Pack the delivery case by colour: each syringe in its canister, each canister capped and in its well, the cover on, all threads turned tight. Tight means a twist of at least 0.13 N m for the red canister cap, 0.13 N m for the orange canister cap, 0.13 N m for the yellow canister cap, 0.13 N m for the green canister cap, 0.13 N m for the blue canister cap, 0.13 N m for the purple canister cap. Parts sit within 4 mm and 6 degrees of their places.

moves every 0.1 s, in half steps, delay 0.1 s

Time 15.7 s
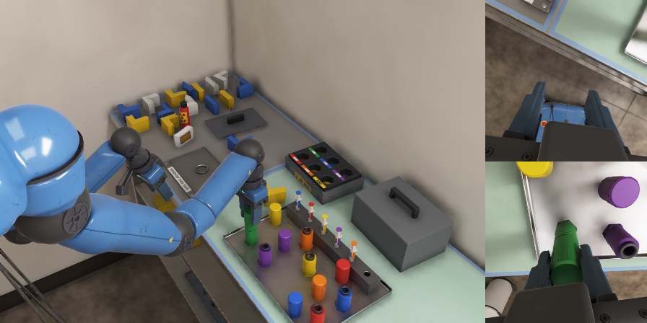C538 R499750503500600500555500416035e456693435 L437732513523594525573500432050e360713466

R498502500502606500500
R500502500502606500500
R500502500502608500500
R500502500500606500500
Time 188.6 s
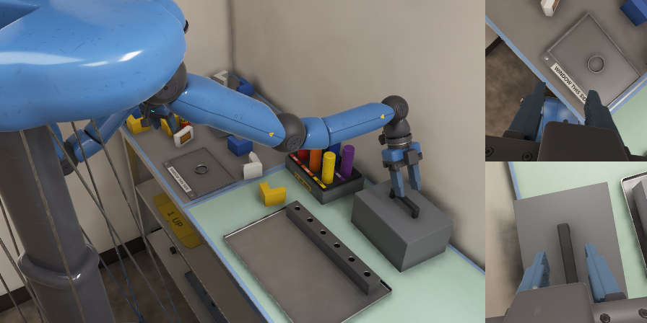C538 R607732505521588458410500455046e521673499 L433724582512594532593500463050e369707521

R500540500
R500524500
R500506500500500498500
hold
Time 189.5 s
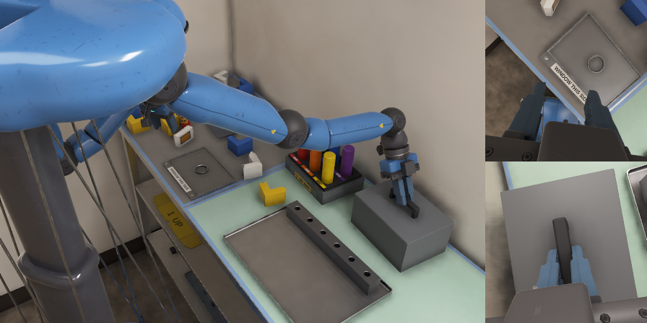C538 R607740505521588458410500455016e522671499 L433724582512594532593500463050e369707521

R502448500
R500432500
R498436501
R496454501
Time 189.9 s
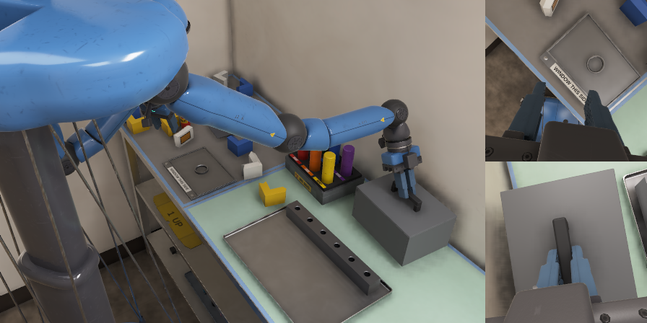C538 R607732505521589458411500455016e521674499 L434724582512594532593500463050e369707521

R498476501
R500490500
hold
hold
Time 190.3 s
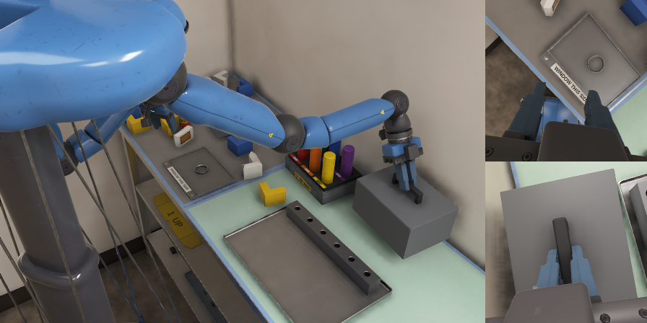C538 R607726505521588458410500455016e521674499 L433724582512594532593500463050e369707521

R498476500
R496454501498498500500
R496434501498484500500
R493426504500468498500
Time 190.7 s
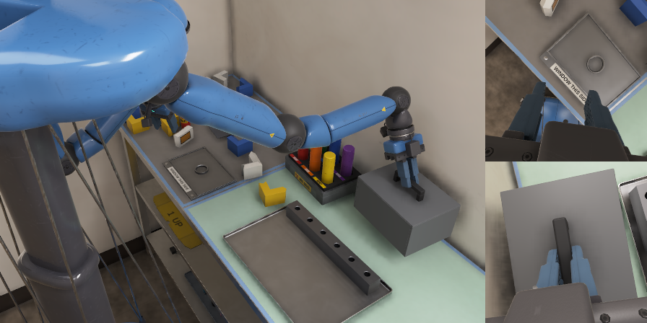C538 R607722505521588458411500455016e521674499 L434724582512594532593500463050e369707521

R475432510500454498500
R456444520499442498500
R444452527499436498500
R434458531499436498500
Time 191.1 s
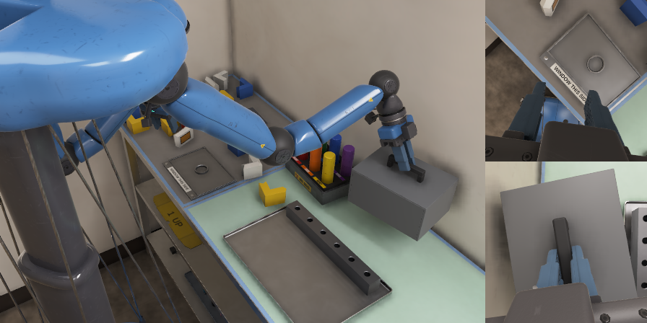C538 R602709508535588468432501427016e512683496 L434724582512594532593500463050e369707521

R425468535499436498500
R417472543500430500500
R414470554500422498500
R413468565499414496500
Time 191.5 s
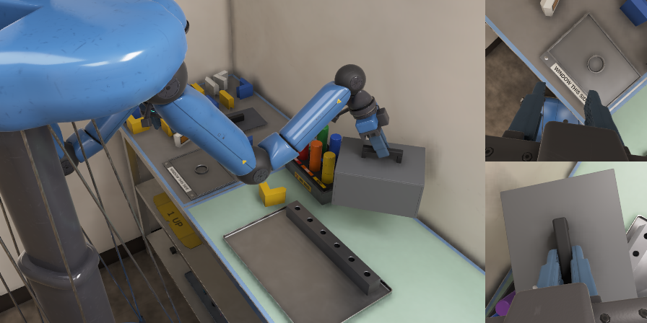C538 R586702516546588491479501402016e499694492 L433724582512594532593500463050e369707521

R417468576499408496500
R424466588499406498500
R438466596500408498500
R457466603501410496500
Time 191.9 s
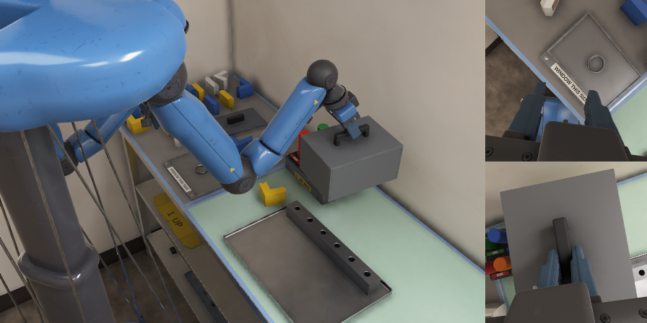C538 R568696532543587523547500412016e491699491 L433724582512594532593500463050e369707521

R474470603501416496500
R486472594500428498500
R494476589499434498500
R495478600499424498500
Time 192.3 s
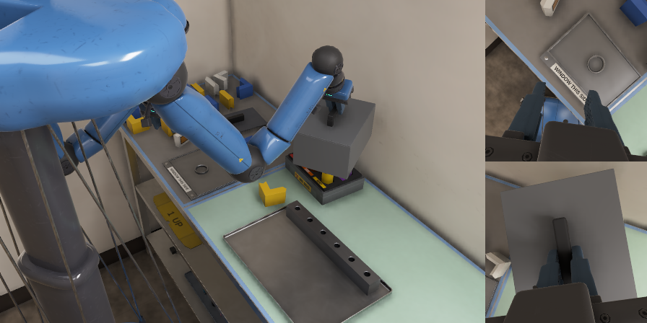C538 R562691553522587544591499458016e498693497 L433724582512594532593500463050e369707521

R493488599500414498500
R494508581500416498500
R495534552498428500500
R496558522498448500500
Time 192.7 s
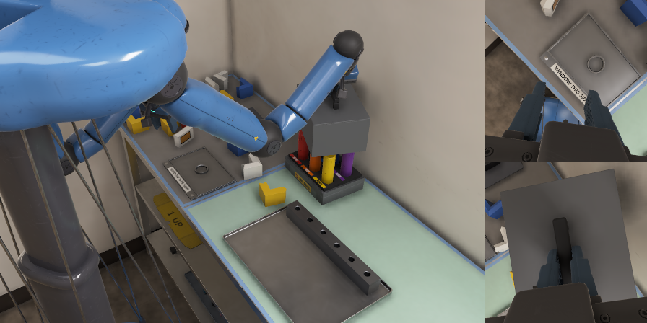C538 R561690572496587549599498512016e508681507 L433724582512594532593500463050e369707521

R497570503500468500500
R497572495498486501500
R497568495497498503500
R497568497
